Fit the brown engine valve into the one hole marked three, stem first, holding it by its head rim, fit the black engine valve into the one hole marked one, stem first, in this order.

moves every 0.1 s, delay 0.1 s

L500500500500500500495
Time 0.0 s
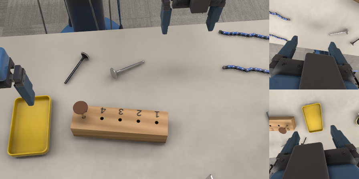C559 R432619311500600500400500490094e408566387 L525619359500600500400500491094e504584432

R493500492 L495497492498496498500
R482499478 L488494480496491495491
R473499466 L481495471496487493500
R469500460 L475499469497485493492
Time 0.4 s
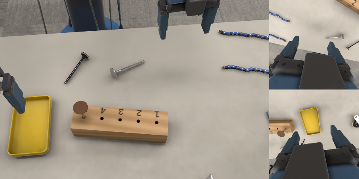C559 R426619303500600500400500490094e406560380 L520618352507600496402506479085e502583429

R470500463 L471503469496484493500
R475499469 L469504471495483493496
R484499480 L467504474494484493500
R494498493 L465504475493484493495
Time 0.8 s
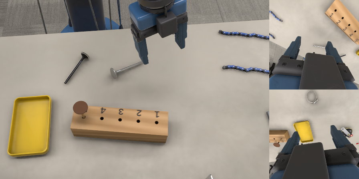C559 R414619289500600501400500490094e402546367 L506619339519598493412514455075e497581421

L462504476492484494500
L459503477491485494495
R500500500 L457504478490486494500
L455504479489487495495
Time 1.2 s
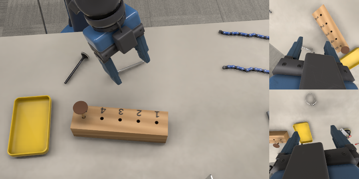C559 R414619289500600500400500490094e402546367 L488621329531594486427514434065e489577414

L454504480488488496500
L453504481487488496496
L460506482488490497500
L472508482490493499500
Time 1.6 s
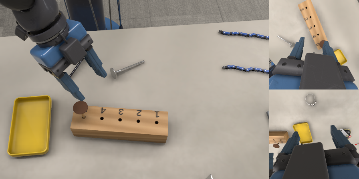C559 R414619289500600500400500490094e402546367 L469624320540588476440505420056e478572407

L485507487493496500500
L495503495
hold
hold
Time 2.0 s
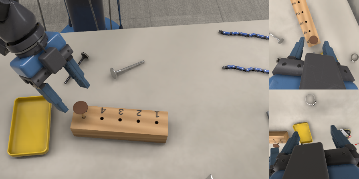C559 R414619289500600500400500490094e402546367 L465626317541587472443500418056e475570405

hold
L500500500
L500503499
L503515497
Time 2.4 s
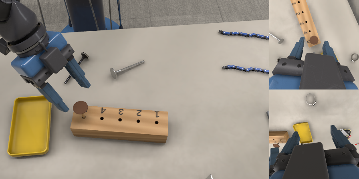C559 R414619289500600500400500490094e402546367 L465626317541587472443500418056e475570405

L505525495
L504524497
L502517498
L501509500
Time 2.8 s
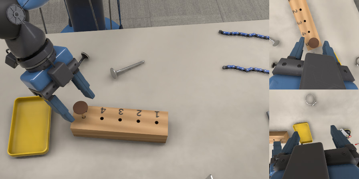C559 R414619289500600500400500490094e402546367 L466636315542587472443501418056e475568403

hold
L499500501
L499499500500500500460
L500500500500500500460
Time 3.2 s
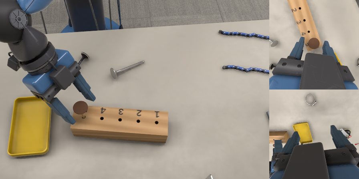C559 R414619289500600500400500490094e402546367 L466637315541587472443500418056e475568402

L500500500500500500460
hold
L500499501500500500460
hold
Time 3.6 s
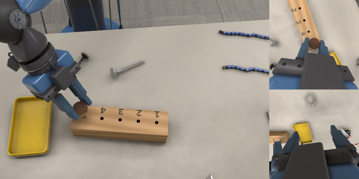C559 R414619289500600500400500490094e402546367 L466637315541587472443500418031e475568403

hold
hold
L500500500
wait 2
L500489500
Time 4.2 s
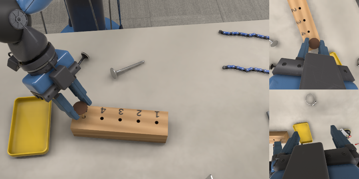C559 R414619289500600500400500490094e402546367 L466637315541587472443500418031e475568402

L500479500
L500473500
L501470500
L502469500500497500500
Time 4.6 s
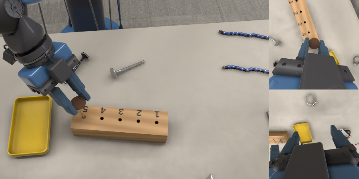C559 R414619289500600500400500490094e402546367 L466628315541587472443500418031e476569404

L506472501500494500500
L516480500500491500500
L525488499499489499500
L530494498499489499500
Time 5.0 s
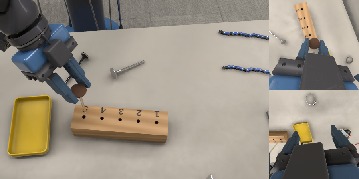C559 R414619289500600500400500490094e402546367 L471617315544587476452500412031e478569403

L531498498500489500500
L530503498500488500500
L526508499500488500500
L516512500500491500500
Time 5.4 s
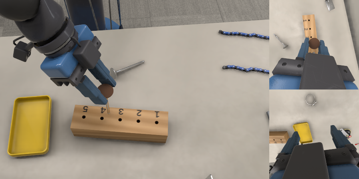C559 R414619289500600500400500490094e402546367 L484618314548586484468500405031e482568399

L506512501499495500500
L501507501
L500502501
hold
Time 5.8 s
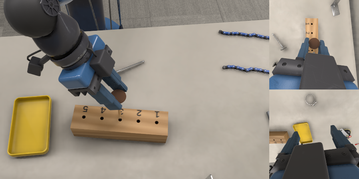C559 R414619289500600500400500490094e402546367 L487622314549586486475499403031e482567399

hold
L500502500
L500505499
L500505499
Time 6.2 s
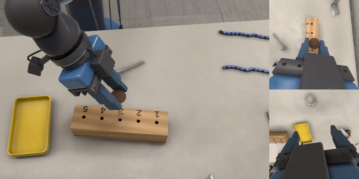C559 R414619289500600500400500490094e402546367 L487623314548586486475499403031e482567398

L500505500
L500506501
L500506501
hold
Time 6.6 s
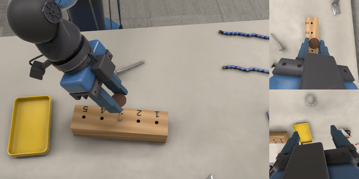C559 R414619289500600500400500490094e402546367 L487625314549586486475499403014e482567398

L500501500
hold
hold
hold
